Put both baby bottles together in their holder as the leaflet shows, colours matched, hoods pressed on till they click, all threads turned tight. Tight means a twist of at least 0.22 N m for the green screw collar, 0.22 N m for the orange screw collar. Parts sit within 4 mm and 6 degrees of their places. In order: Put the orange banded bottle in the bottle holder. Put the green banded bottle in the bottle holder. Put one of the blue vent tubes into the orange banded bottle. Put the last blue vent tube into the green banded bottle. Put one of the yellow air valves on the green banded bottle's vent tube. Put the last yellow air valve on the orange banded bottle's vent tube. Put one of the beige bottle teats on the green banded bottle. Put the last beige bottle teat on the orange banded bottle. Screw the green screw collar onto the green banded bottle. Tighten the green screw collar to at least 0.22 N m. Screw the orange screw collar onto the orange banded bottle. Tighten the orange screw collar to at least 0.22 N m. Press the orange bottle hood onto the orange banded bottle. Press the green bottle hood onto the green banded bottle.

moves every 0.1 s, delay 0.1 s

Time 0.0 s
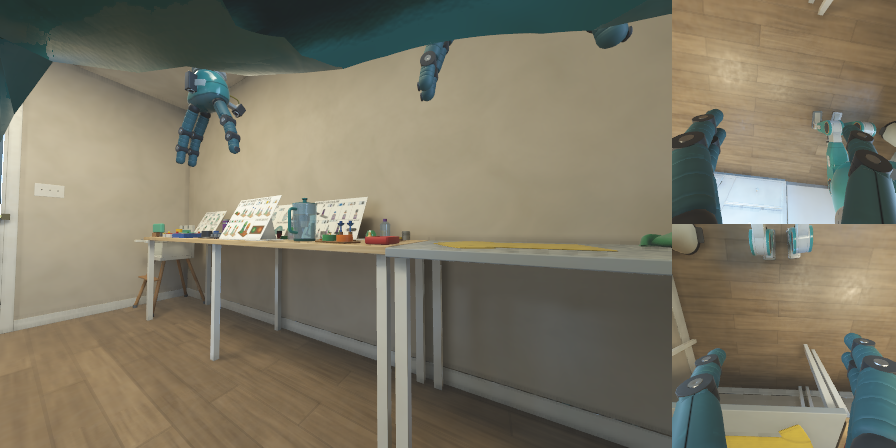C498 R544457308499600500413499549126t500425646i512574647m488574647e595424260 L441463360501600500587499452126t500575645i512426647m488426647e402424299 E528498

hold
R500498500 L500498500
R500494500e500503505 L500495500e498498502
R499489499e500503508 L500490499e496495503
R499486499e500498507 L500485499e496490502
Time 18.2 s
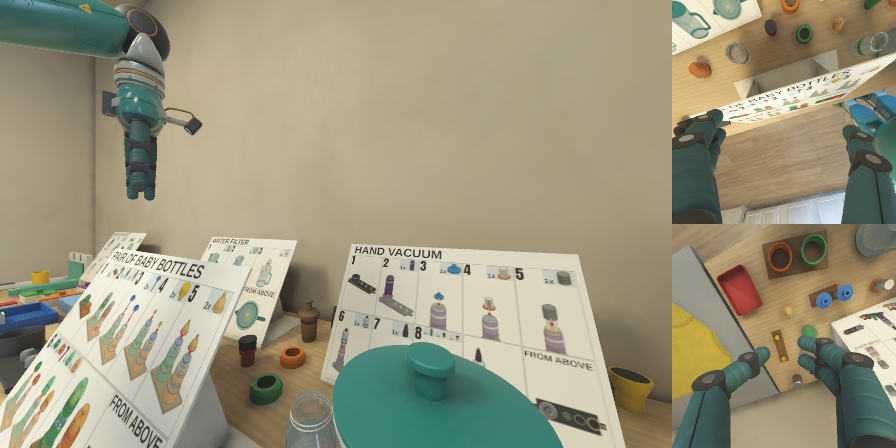C500 R604498270500600500436500577030t500476645i512523647m488523647e618449197 L425486340500600500564500423126t500575645i512426647m488426647e378451287 E528500

hold
hold
hold
hold
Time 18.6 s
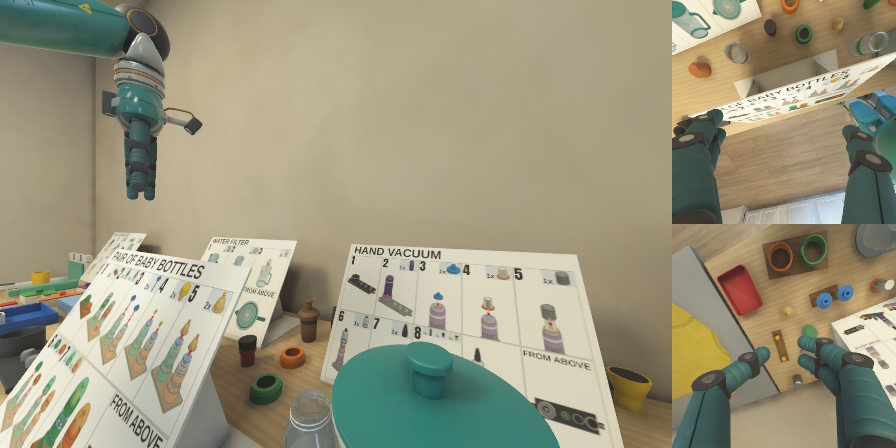C500 R604498270500600500436500577030t500476645i512523647m488523647e618449197 L425486340500600500564500423126t500575645i512426647m488426647e378451287 E528500

hold
L499509511t500496500i500504500m500504500
L497520524t500488500i500512500m500512500
L496528533t500488500i500512500m500512500
L495532538t500490500i500511500m500511500
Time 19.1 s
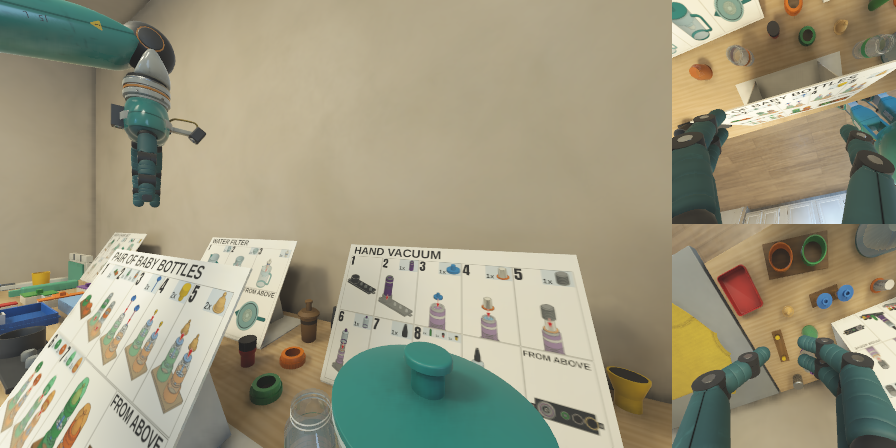C500 R604498270500600500436500577030t500476645i512523647m488523647e618449197 L425490346500600500564500423122t500570646i512431647m488431647e380451290 E528500

L495534541t500493500i500511500m500511500
L495535542t500494500i500511500m500511500
L496537541t500495500i500510500m500510500
L496538540t500494500i500504500m500504500
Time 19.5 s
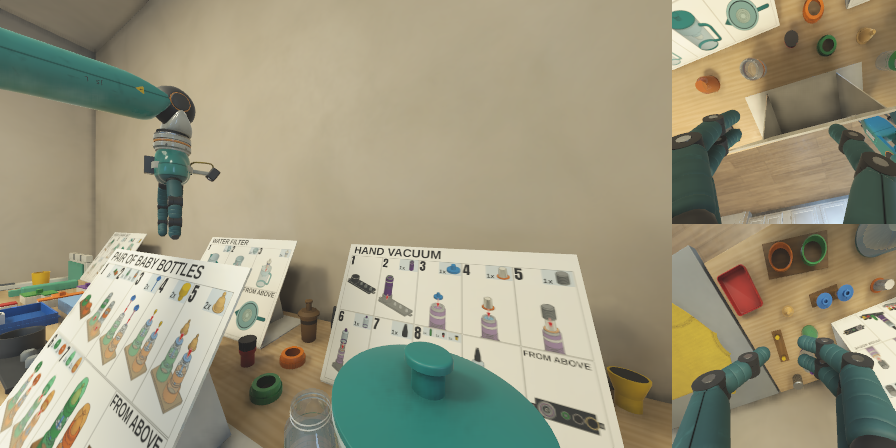C500 R604498270500600500436500577030t500476645i512523647m488523647e618449197 L423505363500600499564499423095t500559646i512446647m488446647e387454298 E528500

L496540538t500493500i500503500m500503500
L496542535t500501500i500503500m500503500
L497543529t500489500i500513499m500513499e524517521
L498541522501501500500t500497500i500501500m500501500
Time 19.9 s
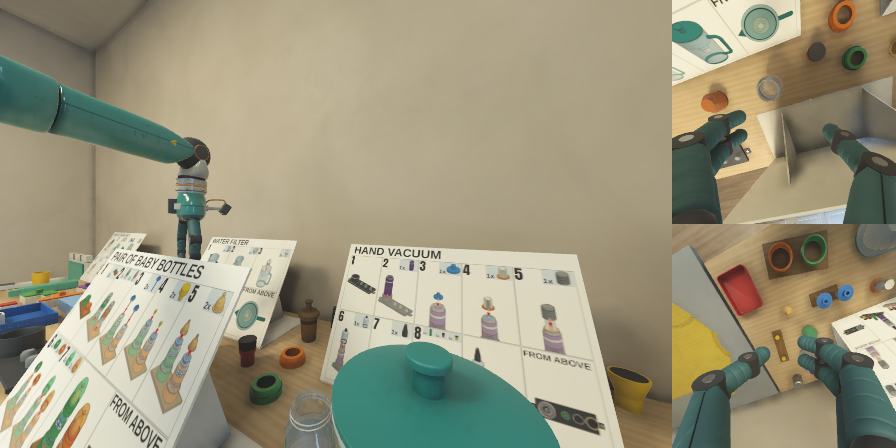C500 R604498270500600500436500577030t500476645i512523647m488523647e618449197 L421523379500600499564499423084t500553646i512451647m488451647e397461309 E528500

L499535514t500490500i500505500m500505500
L500528507t500501499i500494500m500494500
L500515503t500502499i500496500m500496500
hold
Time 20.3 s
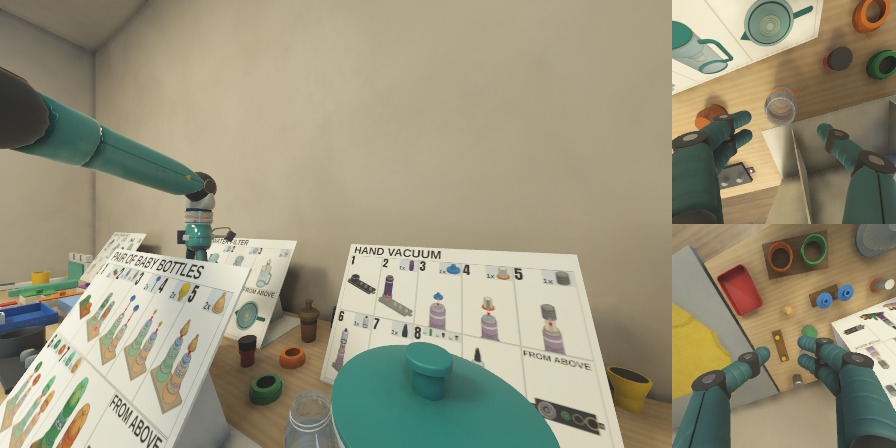C500 R604498270500600500436500577030t500476645i512523647m488523647e618449197 L420539386500600500564500423072t500546646i512456647m488456647e404468314 E528500

hold
hold
L500510500
L499520500
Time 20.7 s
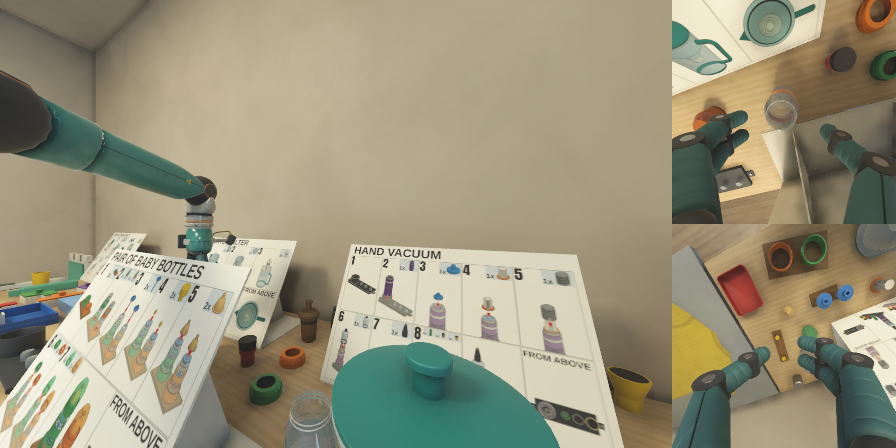C500 R604498270500600500436500577030t500476645i512523647m488523647e618449197 L420540386500600500564500423079t500549645i512452647m488452647e404469315 E528500

L499527500
L499528500
L500526500
L500522500
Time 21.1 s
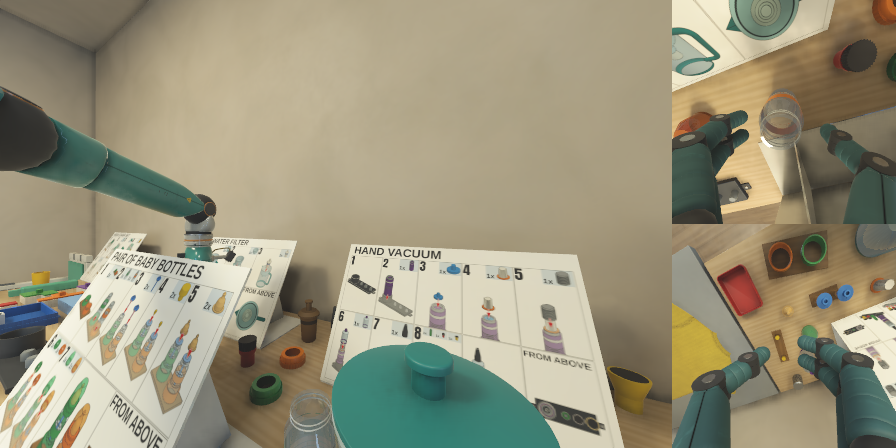C500 R604498270500600500436500577030t500476645i512523647m488523647e618449197 L420552386500600500564500423079t500549645i512452647m488452647e405473315 E528500

L500518500
L500513500
L500507500
hold
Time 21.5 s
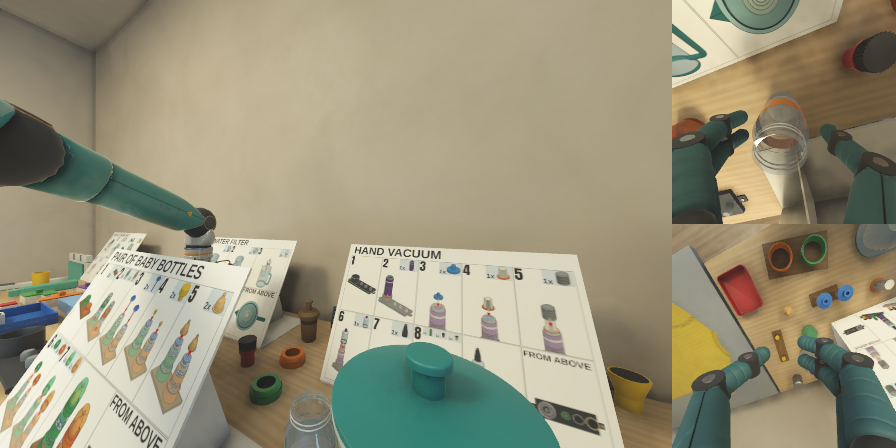C500 R604498270500600500436500577030t500476645i512523647m488523647e618449197 L420559386500600500564500423079t500549645i512452647m488452647e406478316 E528500

hold
hold
Lt500494500i500505500m500505500
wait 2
Lt500495500i500505500m500505500
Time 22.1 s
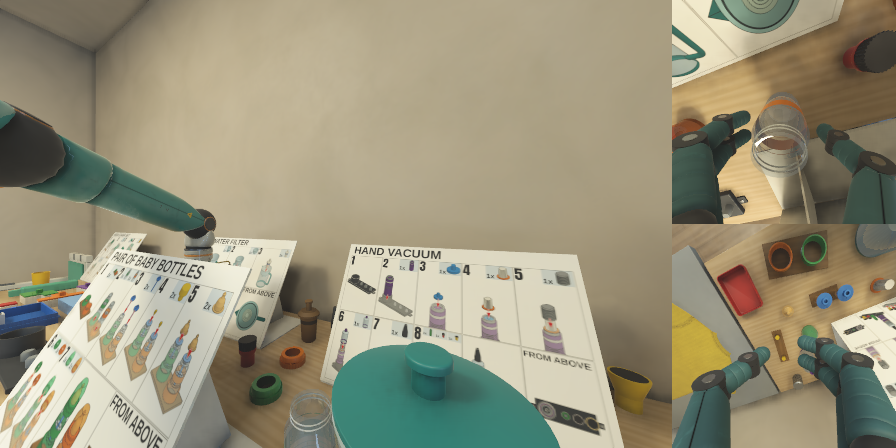C500 R604498270500600500436500577030t500476645i512523647m488523647e618449197 L419560386500600500564500423071t500544645i512456647m488456647e406478316 E528500

Lt500496500i500505500m500505500
Lt500496500i500505500m500505500
Lt500495500i500505500m500505500
Lt500495500i500505500m500505500
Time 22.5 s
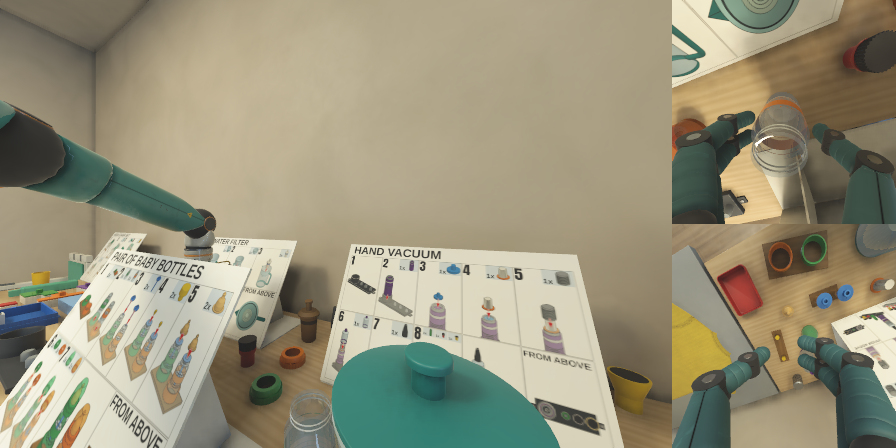C500 R604498270500600500436500577030t500476645i512523647m488523647e618449197 L419560386500600500564500423061t500540645i512461647m488461647e406478316 E528500

Lt500495500i500505500m500505500
Lt500495500i500505500m500505500
Lt500495500i500505500m500505500
Lt500498500i500502500m500502500
Lt500492499i500506499m500506499
Lt500486497i500510498m500511498
Lt500484496i500512497m500512497
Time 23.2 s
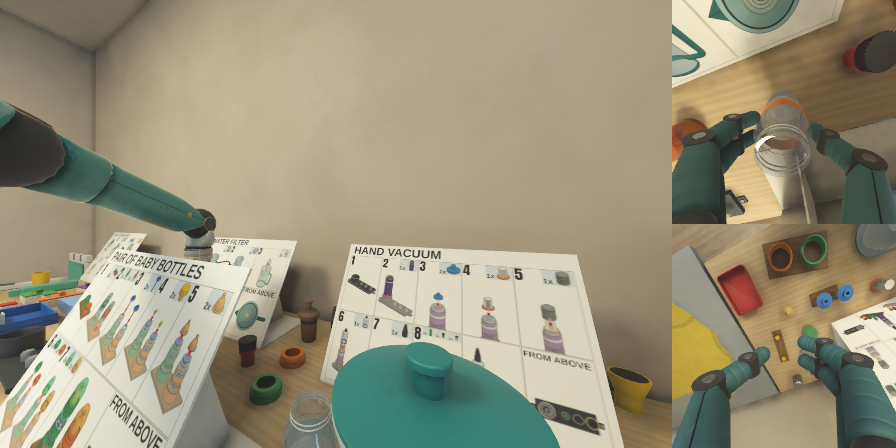C500 R604498270500600500436500577030t500476645i512523647m488523647e618449197 L419560386500600500564500423050t500534645i512467647m488466647e406478316 E528500

Lt500483496i500513497m500514497
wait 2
L503490498500502500500
L507479495500504500500
L517471488500508500500
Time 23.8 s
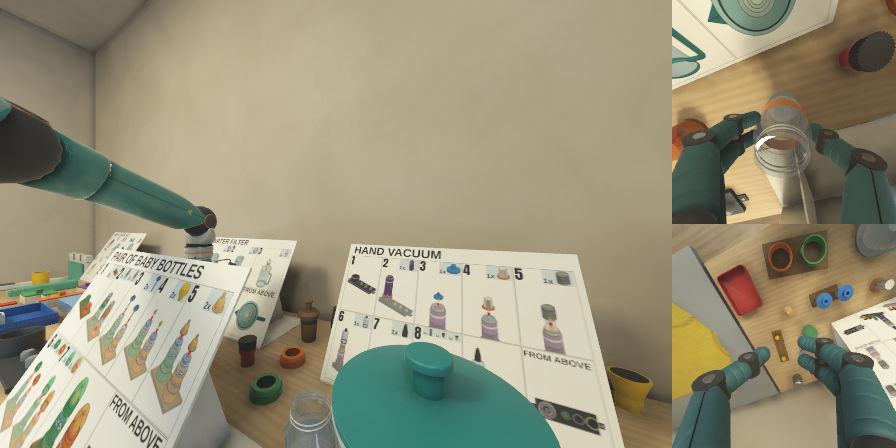C500 R604498270500600500436500577030t500476645i512523647m488523647e618449197 L421557385500600500562500422050t500534645i512467647m488467647e406477316 E528500

L528468480500512500500
L536465475500514500500
L540464472499516500500e494475492
L542464471499517500500e497480494
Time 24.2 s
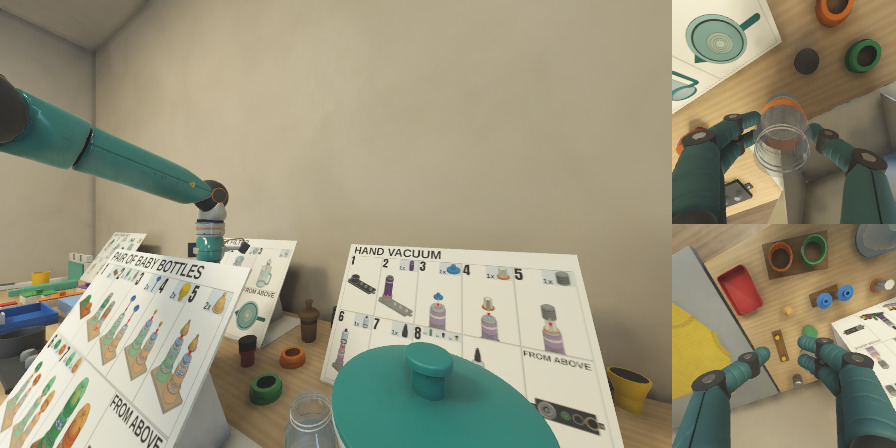C500 R604498270500600500436500577030t500476645i512523647m488523647e618449197 L434542376500600501546500411050t500534645i512467646m488467647e400467312 E528500

L541464471499516500500e500483496
L541464471499516500500
L542464471500516500500
L542464471500517500500
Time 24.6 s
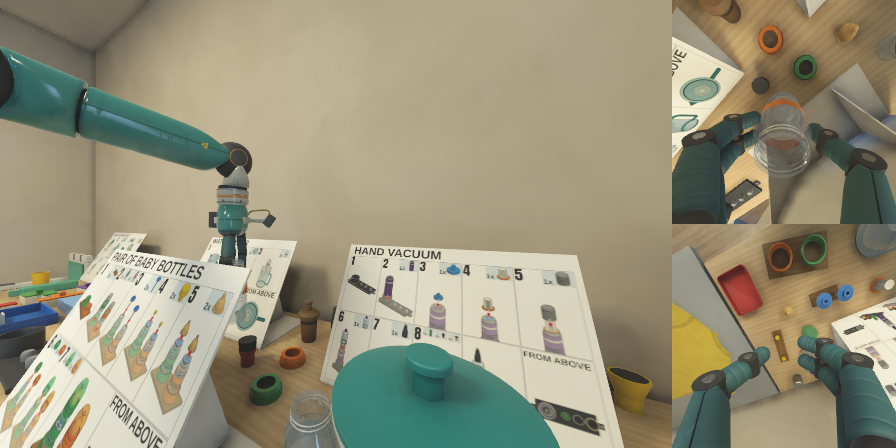C500 R604498270500600500436500577030t500476645i512523647m488523647e618449197 L450528365500600500525500403050t500534645i512467646m488467647e400459310 E528500

L542464471499517500500
L542464471499516500500
L543465471499516500500
L542467469499517500500e524485506
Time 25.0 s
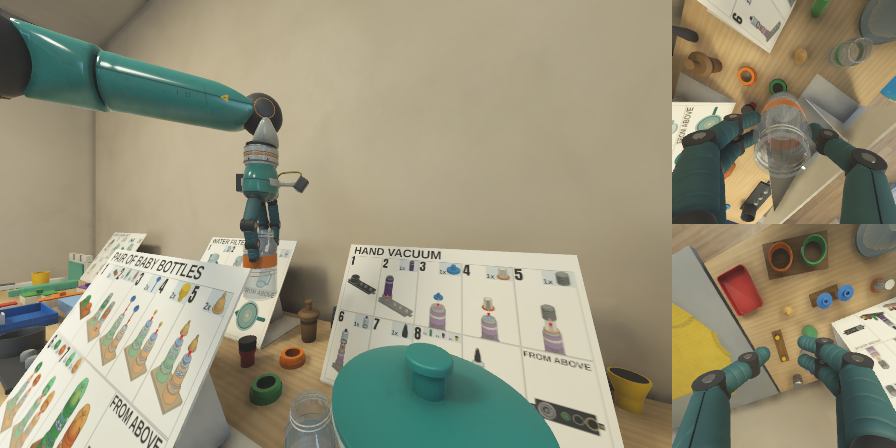C500 R604499270500600500436500577030t500476645i512523647m488523647e618449197 L470510350500600501497501400050t500534645i512467646m488467647e405454311 E528500

L542469466500517500500e526483505
L542472463500516500500e528485505
L541477460500516500500e527487504
L540482457500517500500
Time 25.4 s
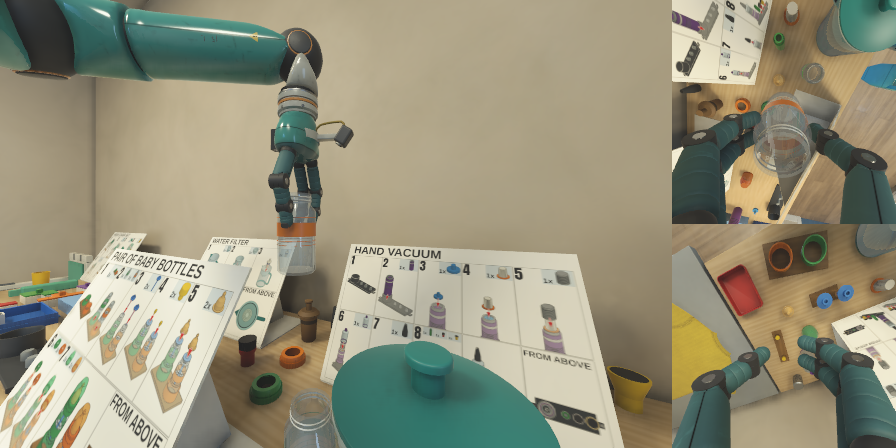C500 R604498270500600500436500577030t500476645i512523647m488523647e618449197 L489497334500600500472500404050t500534645i512467646m488467647e416447314 E528500

L539486454499517500500
L537491452499516500500
L536495449500516500500e535489500
L535498448500517500500e537489498
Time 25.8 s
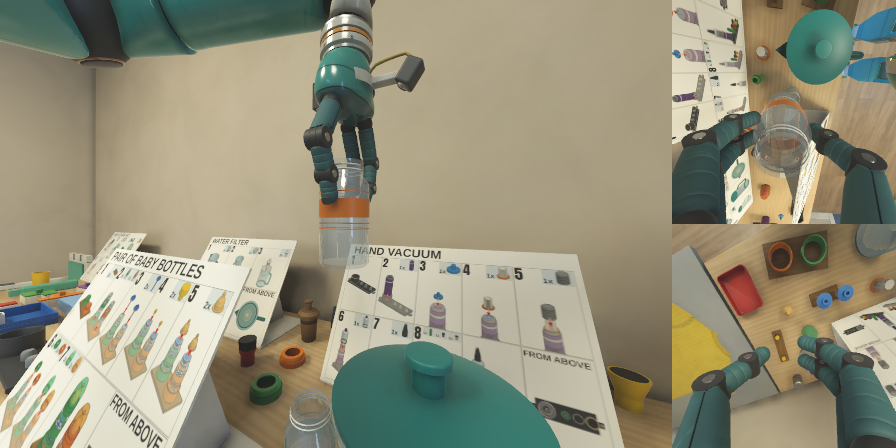C500 R604498270500600500436500577030t500476645i512523647m488523647e618449197 L506492313500600500448500414050t500534645i512467646m488467647e430443315 E528500

L534500448499517500500e539491497
L534500448499516500500e542491494
L534502448500516500500
L534503448500517499500
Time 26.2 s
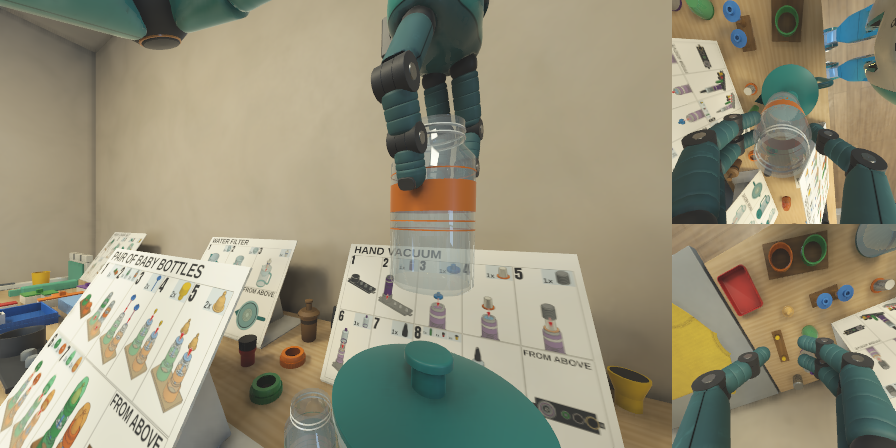C500 R604498270500600500436500577030t500476645i512523647m488523647e618449197 L520491290499600500428500430050t500534645i512467646m488467647e448438313 E528500

L533510449500517500500
L531521453500516500500e547504486
L528533459499516500500e543511488
L520545469499517500500e535520493
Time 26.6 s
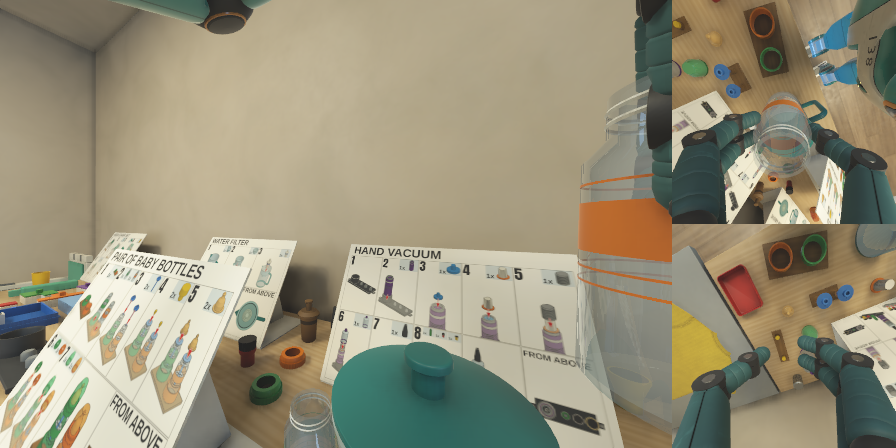C500 R604498270500600500436500577030t500476645i512523647m488523647e618449197 L534498268499600501413500451050t500534645i512467646m488467647e469438308 E528500

L513554480499517500500e528528499
L507556490500516499500
L503556496500515500500
L501545499500513500500
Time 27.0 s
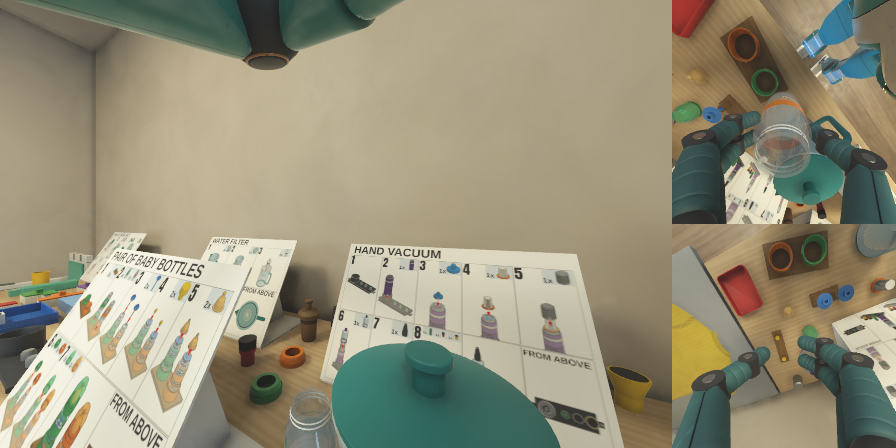C500 R604498270500600500436500577030t500476645i512523647m488523647e618449198 L539519260499600500404499471050t500534645i512467646m488467647e482449306 E528500

L500534500500509499500
L500518500500505499500
hold
L500500501
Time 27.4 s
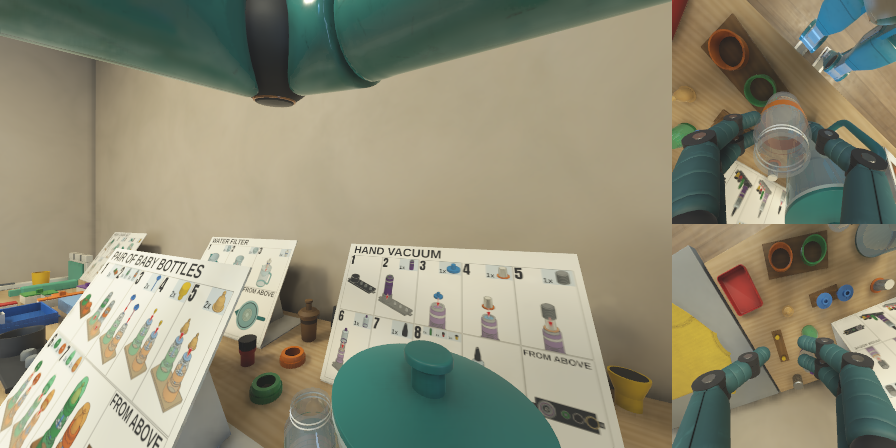C500 R604498270500600500436500577030t500476645i512523647m488523647e618449197 L540534259500600500401500485050t500534645i512467646m488467647e485458307 E528500

hold
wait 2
B500498500
B500494500
B501488500
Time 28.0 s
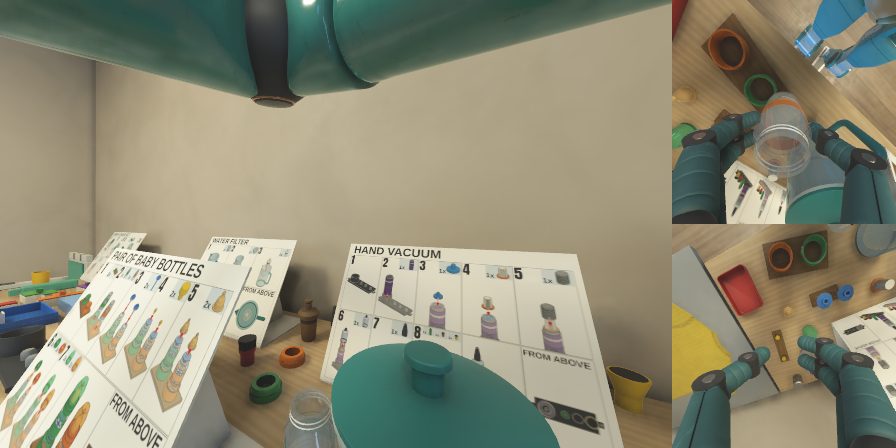C500 R604498270500600500436500577030t500476645i512523647m488523647e618449197 L540534260500600500401500485050t500534645i512467646m488467647e485458307 E528500

L501500499 B501481499
B501475499
B502470499
B502468499
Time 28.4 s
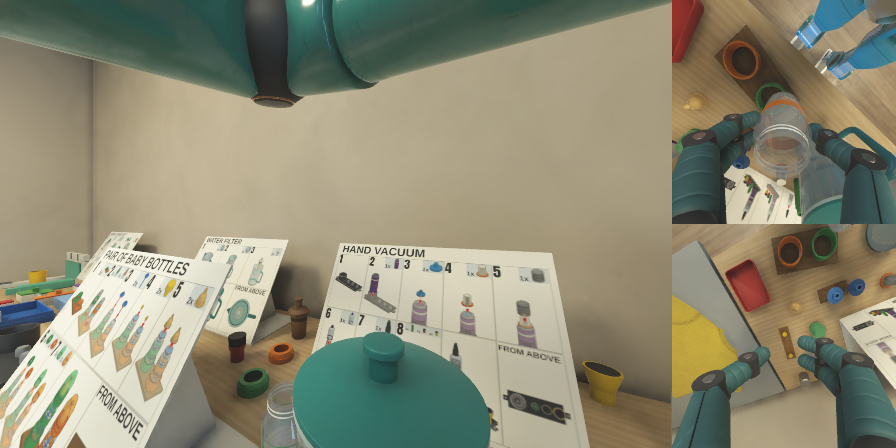C500 R604498270500600500436500577030t500476645i512523647m488523647e617449198 L540534260500600500401500485050t500534645i512467646m488467647e484458308 E528500

B502467499
B502467500
B502468500
B502471499
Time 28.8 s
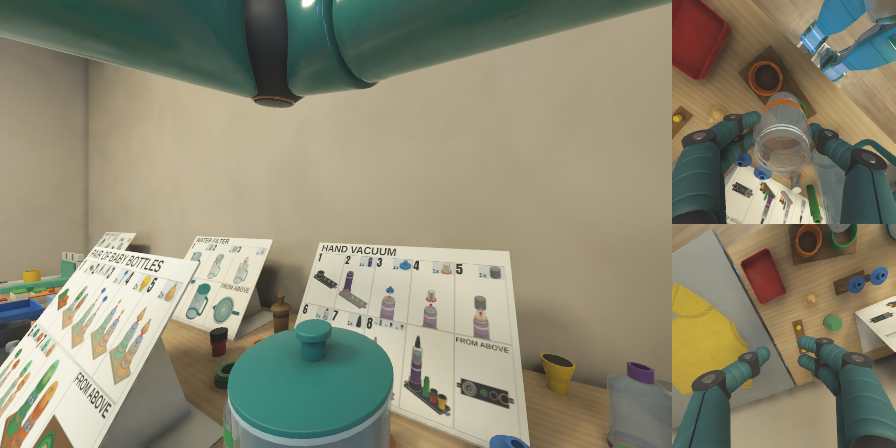C500 R604498270500600500436500577030t500476645i512523647m488523647e617449198 L540534260500600500401500485050t500534645i512467646m488467647e483458308 E528500

B501475499
B501480499
B501486500
B500493500
